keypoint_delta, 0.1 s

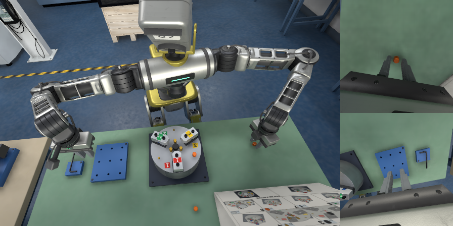R -334 576 243, 0 100 0, -100 0 -6, 20. L 348 736 347, 0 100 0, 33 0 -95, 28. Base. Camera 757, -5 81 58, 100 6 0

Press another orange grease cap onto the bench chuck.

L500505500500500500500500500 B500500500
